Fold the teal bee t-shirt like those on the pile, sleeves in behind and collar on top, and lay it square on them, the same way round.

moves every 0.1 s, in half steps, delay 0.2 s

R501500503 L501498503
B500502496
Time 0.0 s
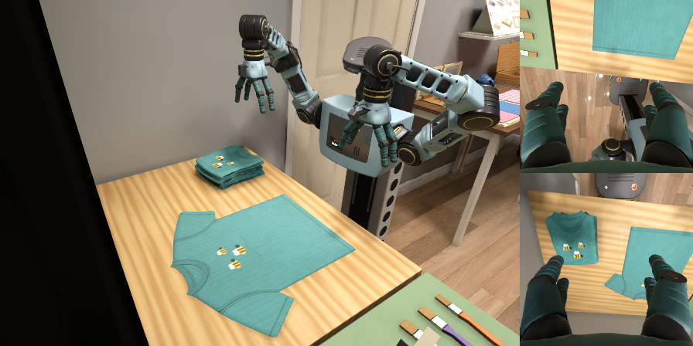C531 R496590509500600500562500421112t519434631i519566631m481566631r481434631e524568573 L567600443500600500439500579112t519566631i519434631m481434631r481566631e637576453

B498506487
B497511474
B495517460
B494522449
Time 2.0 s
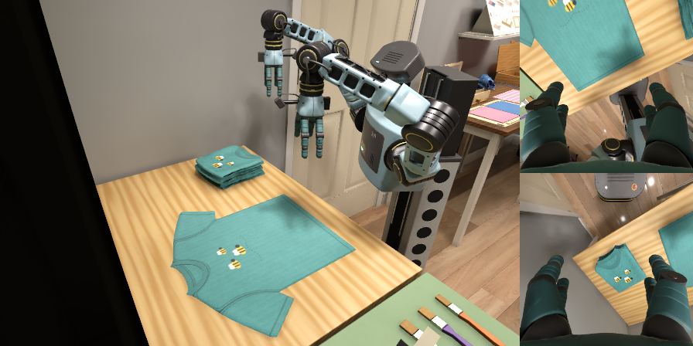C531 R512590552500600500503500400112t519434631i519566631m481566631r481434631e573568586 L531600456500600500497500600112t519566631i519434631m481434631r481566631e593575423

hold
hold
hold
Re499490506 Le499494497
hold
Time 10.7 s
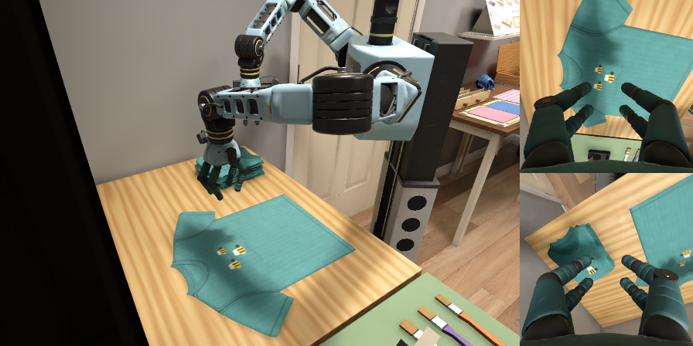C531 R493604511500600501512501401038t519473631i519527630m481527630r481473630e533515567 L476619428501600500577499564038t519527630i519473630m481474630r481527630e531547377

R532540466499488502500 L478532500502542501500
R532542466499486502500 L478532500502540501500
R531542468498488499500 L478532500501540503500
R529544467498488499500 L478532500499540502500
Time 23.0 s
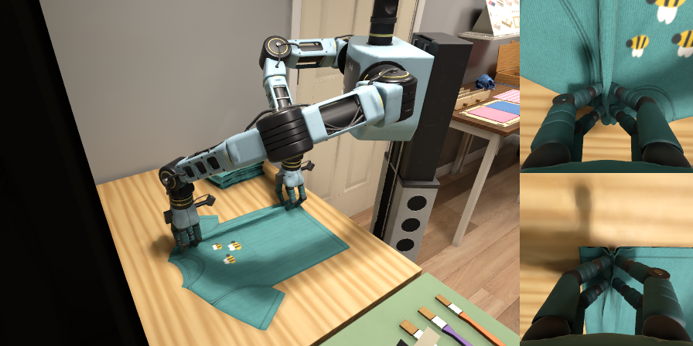C531 R523660474500600500554500416001t518500630i519518630m481515630r481498630e513558534 L449660426500600500554500416000t519507631i519491631m481493632r481510632e512568398

R488448512 L494448504504496502500
R487450514503496503500 L491448505504498502500
R486450513505496504500 L491448505503496503500
R486454513 L491452507503496503500
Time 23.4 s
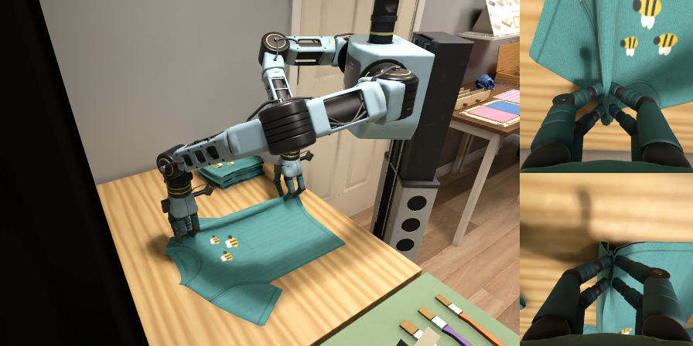C531 R521653475499600501555502416001t518500630i519518630m481515630r481498630e512555537 L449653427499600501555501417000t519507631i519491631m481493632r481510632e512565397

R486460512504498502500 L493458506503496503500
R489470511504498502500 L494468504
R494480508 L497478503
R498488506 L499488502502500501500
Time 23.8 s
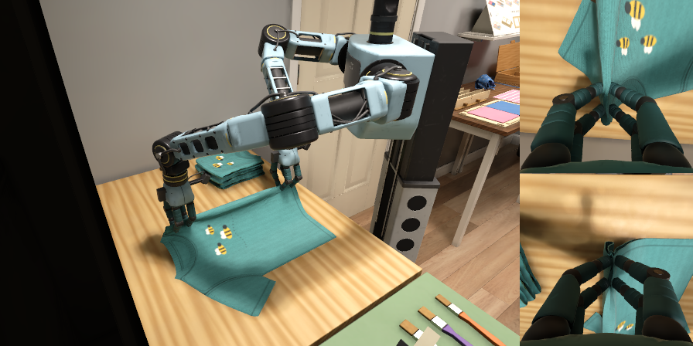C531 R518644477497600503556504418001t518500630i519518630m481515630r481498630e513550540 L447644427497600503557504418000t519507631i519491631m481493632r481510632e513561395

hold
hold
hold
hold
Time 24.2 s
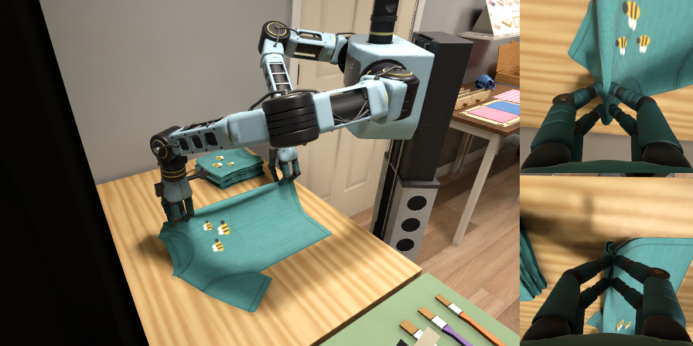C531 R517642478497600505557506418001t518500630i519518630m481515630r481498630e513548541 L446642428496600504557506418000t519507631i519491631m481493632r481510632e513560394

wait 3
R503502503
hold
hold
R502498501
R502498501
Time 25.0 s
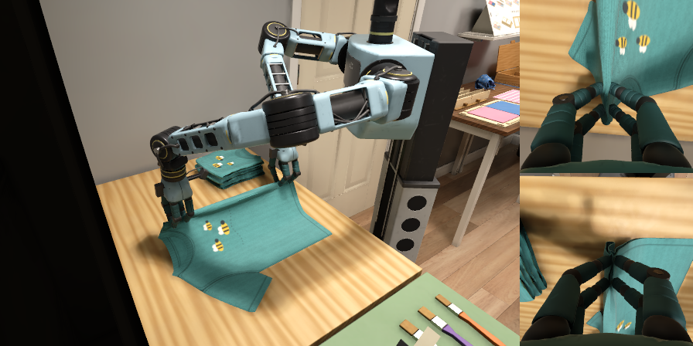C531 R517642478497600505557506418001t518500630i519518630m481515630r481498630e513548541 L446642428496600504557506418000t519507631i519491631m481493632r481510632e513561394

R502494501 L501494503
R500490500499498502500 L500490504
R497484501501498503500 L500484504501498503500
R496484505 L498482504
R495482507502498501500 L498480504501498503500
R494478508502498501500 L496478505501498503500
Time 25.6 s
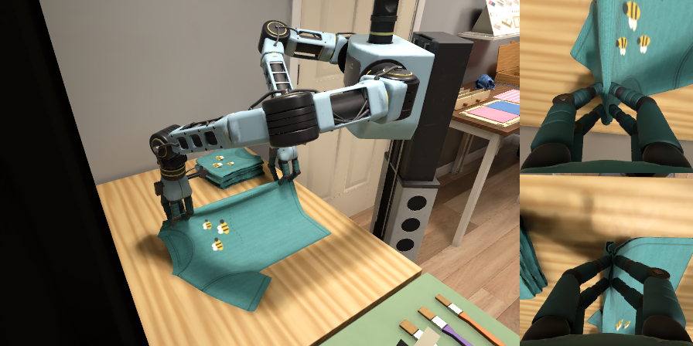C531 R517640478496600505558506418001t518500630i519517630m481515630r481498630e513547542 L445640428496600505558506419000t519507631i519491631m481493632r481510632e514560394

R489474511504498502500 L494474504503498503500
R488470512503496503500 L493468506503498503500
R486466513505496504500 L491464505503496503500
R482460516505496504500 L491460507503496503500
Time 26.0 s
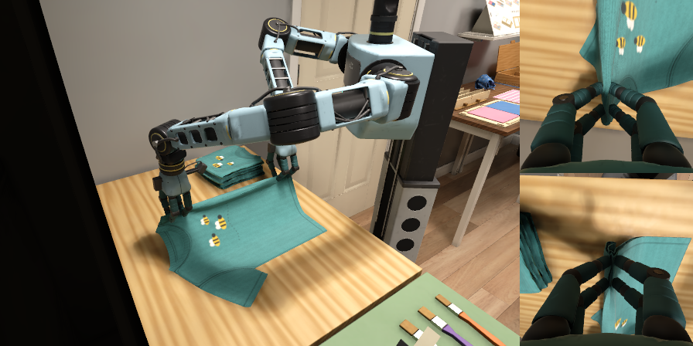C531 R515637479495600506558508419001t518500630i519517630m481515630r481498630e513545543 L444637428494600505559508419000t519507631i519491631m481493632r481510632e514559394

R480456517505496504500 L488456508505496504500
R478454521505496504500 L487452510504496506500
R475454522507496505500 L485452509506494507500e501480503
R475452522507494505500 L485450509506494507500
